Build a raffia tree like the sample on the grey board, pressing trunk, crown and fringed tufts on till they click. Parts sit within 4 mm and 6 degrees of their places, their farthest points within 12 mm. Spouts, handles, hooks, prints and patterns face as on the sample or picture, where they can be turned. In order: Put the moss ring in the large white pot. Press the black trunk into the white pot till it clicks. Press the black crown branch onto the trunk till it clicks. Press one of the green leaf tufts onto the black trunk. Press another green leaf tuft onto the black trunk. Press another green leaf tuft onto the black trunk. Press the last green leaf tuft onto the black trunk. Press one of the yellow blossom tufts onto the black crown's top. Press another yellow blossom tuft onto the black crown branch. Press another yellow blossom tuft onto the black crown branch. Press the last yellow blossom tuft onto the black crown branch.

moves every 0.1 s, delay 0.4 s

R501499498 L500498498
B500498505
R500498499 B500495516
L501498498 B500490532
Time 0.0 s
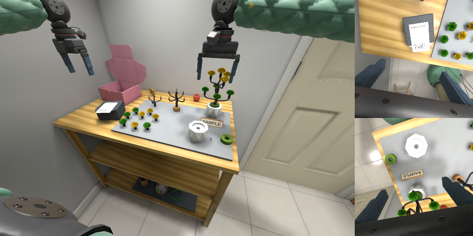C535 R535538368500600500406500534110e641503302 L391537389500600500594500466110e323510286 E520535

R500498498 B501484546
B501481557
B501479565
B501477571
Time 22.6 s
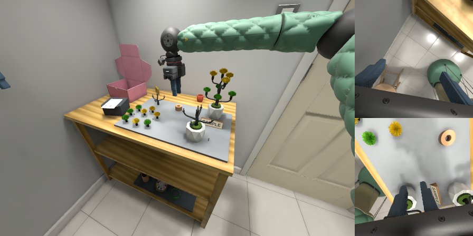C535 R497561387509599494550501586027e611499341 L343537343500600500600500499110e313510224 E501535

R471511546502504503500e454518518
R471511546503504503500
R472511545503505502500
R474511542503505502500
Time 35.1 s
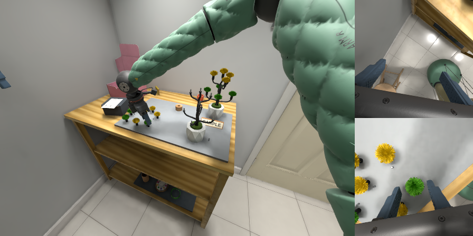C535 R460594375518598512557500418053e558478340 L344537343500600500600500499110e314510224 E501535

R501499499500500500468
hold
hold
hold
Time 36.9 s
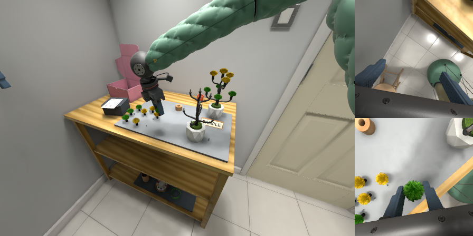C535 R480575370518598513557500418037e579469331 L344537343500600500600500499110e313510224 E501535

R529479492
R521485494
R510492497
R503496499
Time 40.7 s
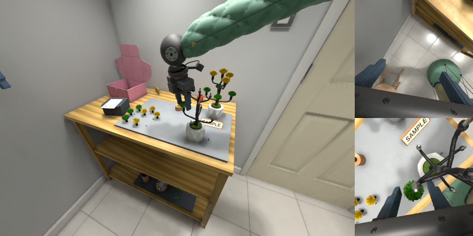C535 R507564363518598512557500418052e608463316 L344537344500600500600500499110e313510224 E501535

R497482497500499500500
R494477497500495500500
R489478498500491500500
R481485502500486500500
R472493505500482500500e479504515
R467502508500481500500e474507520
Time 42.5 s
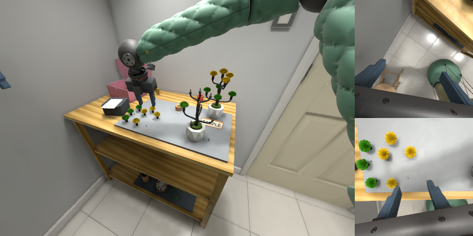C535 R462569373504598521599500483052e578476337 L344537343500600500600500499110e313510224 E501535

R461519511500482501500
R470515509501486501500
R480509506501490501500
R491503502
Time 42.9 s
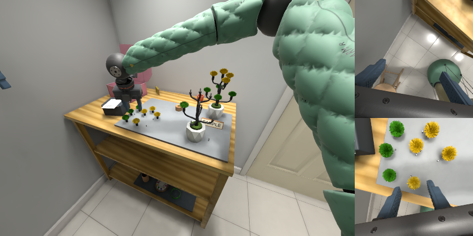C535 R443580379498598522599499512052e563487345 L344537343500600500600500499110e314510224 E501535

hold
hold
hold
R501506501
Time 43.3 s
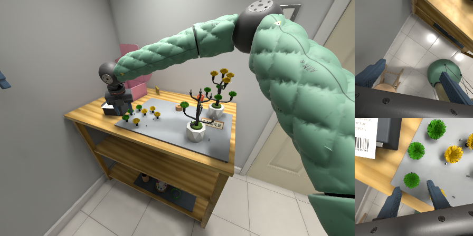C535 R430587383493598521594500533052e554497350 L344537343500600500600500499110e314510224 E501535

R501513502e491510504
R500516503500499500500
R499514503
R500514503
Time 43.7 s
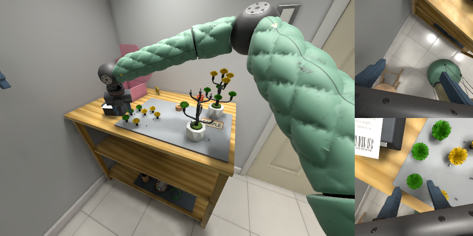C535 R428587383492597521594500534052e553497351 L344537343500600500600500499110e314510224 E501535

R501511502
R501506500
R500501499
hold
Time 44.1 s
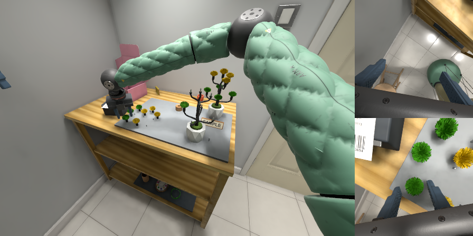C535 R428594384492598521594500535052e552500352 L344537343500600500600500499110e314510224 E501535

R501498499500500500468
hold
R501499500
hold
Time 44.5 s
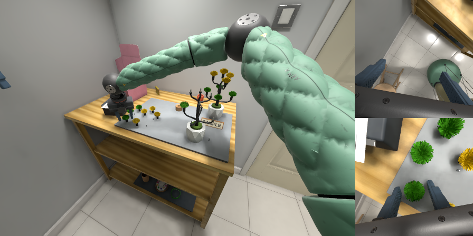C535 R428598385492597521594500535052e551502353 L344537343500600500600500499110e314510224 E501535

hold
hold
R501490499
R502480498501499500500
R505467496501497500500
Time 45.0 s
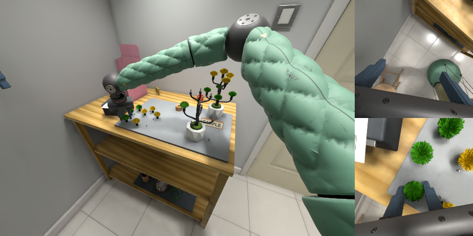C535 R428597385492598521594500535037e551502353 L344537343500600500600500499110e314510224 E501535

R510457492500495500500
R517453487500493500500
R524457481500492500500e526483491
R531460477500492500500e532482490
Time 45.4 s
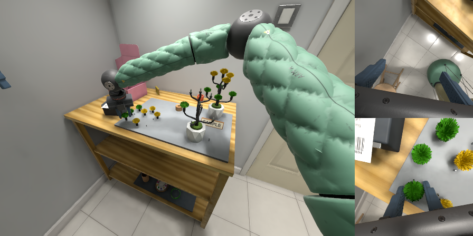C535 R428592385492597521593500536037e552501352 L344537343500600500600500499110e314510224 E501535

R535466473499492500500e535486491
R537471472499493500500
R539474471500493500500
R541476470500493500500
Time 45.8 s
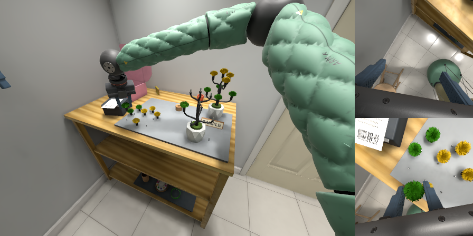C535 R436573379489597521589500545037e562491348 L344537343500600500600500499110e314510224 E501535

R541479471499493499500
R543478473499493499500
R544478476499493500500e543499485
R545478478499493500500e544500483
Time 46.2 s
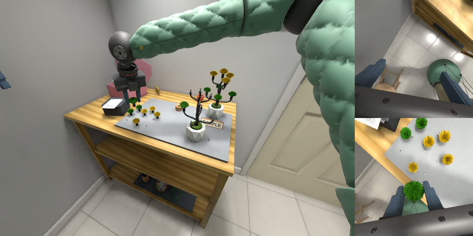C535 R452562367487597520584500555037e581485343 L344537343500600500600500499110e313510224 E501535

R548477480500493500500e546503482
R549478483500493499500e546506482
R549478487500493499500e545509481
R549478490499494500500e545511479
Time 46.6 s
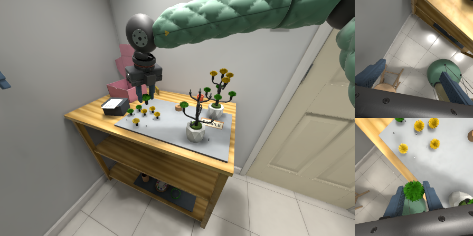C535 R470553357485597518577500563037e601482336 L344537343500600500600500499110e313510224 E501535

R550478492499493500500e545513477
R550480494500493499500
R551482495500493499500
R553487496500492500500
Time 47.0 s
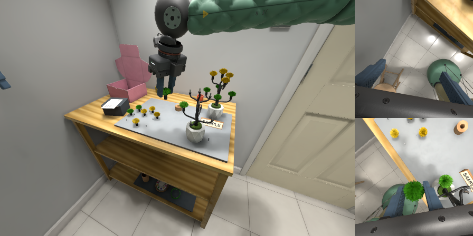C535 R491544350484597516570500571037e622483326 L344537344500600500600500499110e313510224 E501535

R553497497500491500500e542526477
R547514497500490500500e537529480
R540528497500489500500e532534485
R528540498500490499500e523533493
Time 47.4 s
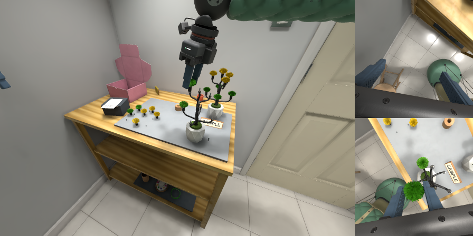C534 R512535348482597514562500578037e642490315 L343537344500600500600500499110e313510224 E501535

R516543499500491499500e514527500
R507536498500494500500e507520503
R503524498500497500500e503513504
R501511499500498500500
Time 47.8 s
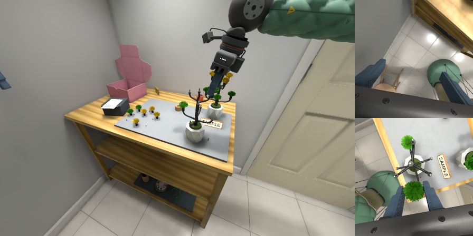C534 R530544348480597511549500587037e660503305 L343537344500600500600500499110e312510225 E501535

hold
hold
hold
R501505498
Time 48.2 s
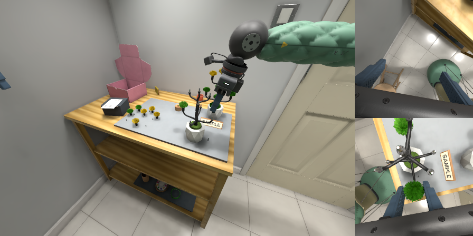C535 R533558347480597510542500591037e664512304 L343537344500600500600500499110e312511224 E501535

R501510497
R501511497
R501509499
R501508499
R501509499
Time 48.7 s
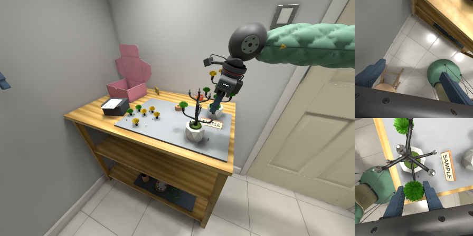C534 R533559347480597509542500591037e665512305 L343537344500600500600500499110e312510224 E501535

R500509499
R499510500
R499511500e497502505
R498514500
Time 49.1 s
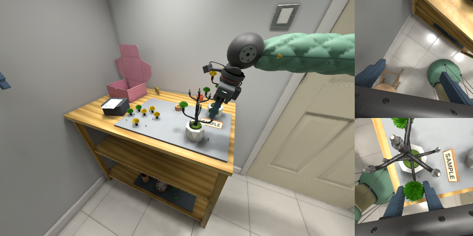C534 R533564347480597509542500591037e665515305 L343537344500600500600500499110e312510224 E501535

R498514500
hold
hold
hold
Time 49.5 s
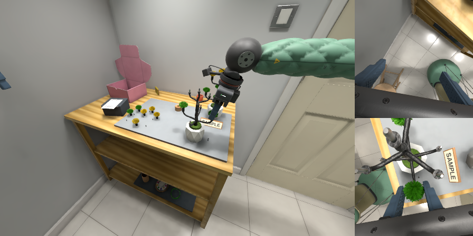C534 R533566347480597510542500591037e665516306 L343537344500600500600500499110e312511225 E501535

R499506500
R500499499
R501497499
R501497498
hold
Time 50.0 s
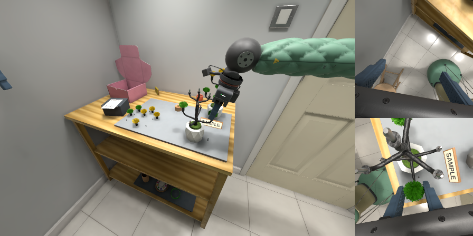C534 R533566348480597510542500591037e665515307 L343537344500600500600500499110e312510226 E501535

hold
R501497499
hold
R501497499
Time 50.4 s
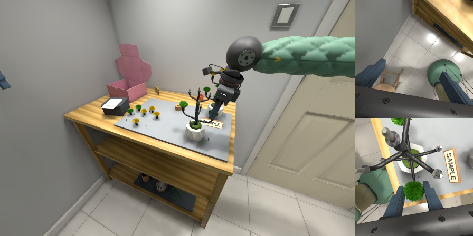C535 R533565347480598509541500591037e665515306 L343537344500600500600500499110e312510224 E501535

R501497499500500501515
R501498499
R501498499501500500500
hold
hold
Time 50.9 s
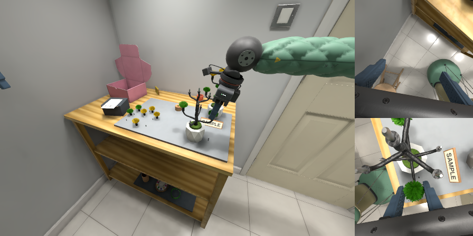C535 R533565347480598509542500591037e665515306 L343537344500600500600500499110e312510224 E501535

R501500499
hold
hold
hold
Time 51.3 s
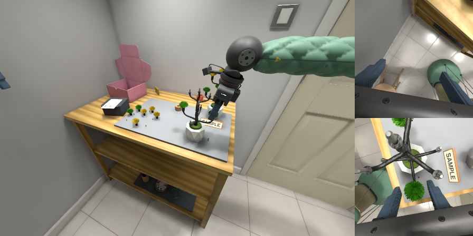C534 R533565347480597510542500591052e665515306 L343537344500600500600500499110e312510224 E501535

R503491498
R504481497
R505471497500499500500e500490495
R505463497499498499500e497485496
R503454499499496499500e493482499
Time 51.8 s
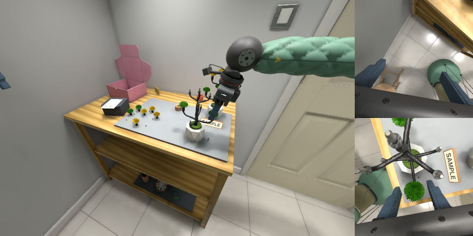C534 R533565347480597509542500591052e665515306 L343537344500600500600500499110e312510224 E501535

R498448502499494498500e487479505
R489448508499493497500e477476515
R479457515499492496500e467475524
R468476523499492496500e460479533
